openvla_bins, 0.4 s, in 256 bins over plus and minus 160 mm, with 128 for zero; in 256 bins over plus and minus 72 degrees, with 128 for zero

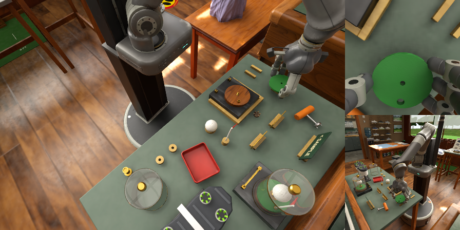R 409 -122 702, 9 46 88, 24 -87 43, 79, tips 0 -52 175, 30 41 178, 0 51 178, -30 40 178. Base. Camera 1501, -8 -47 -88

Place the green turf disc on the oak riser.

89 127 106 132 147 164 108 128 128 128 128 128 128 128 128 128 128 128 128 128 128 128
